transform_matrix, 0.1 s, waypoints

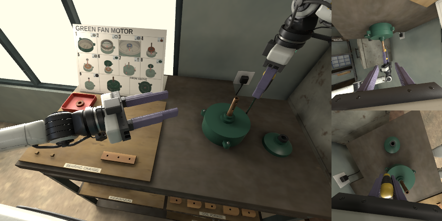R 603 -211 178, 0 0 -100, -87 49 0, 29. L 438 71 224, 54 -84 -6, 84 54 0, 60. Base. Head 12 49. Camera 147 16 534, 64 14 -75, 21 -98 0
right matrix: -0.493 -0.870 0.000 0.603 -0.870 0.493 0.005 -0.211 -0.004 0.002 -1.000 0.178; gripper: 0.029
left matrix: -0.032 0.841 0.540 0.438 0.049 0.541 -0.840 0.071 -0.998 0.000 -0.059 0.224; gripper: 0.060
base: 0.000 0.000 0.000
head: 0.210 0.851

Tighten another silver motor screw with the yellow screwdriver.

right matrix: -0.194 -0.981 -0.001 0.603 -0.981 0.194 0.004 -0.210 -0.004 0.002 -1.000 0.182; gripper: 0.000
left matrix: -0.031 0.841 0.540 0.438 0.048 0.541 -0.840 0.071 -0.998 0.000 -0.057 0.224
head: 0.205 0.848
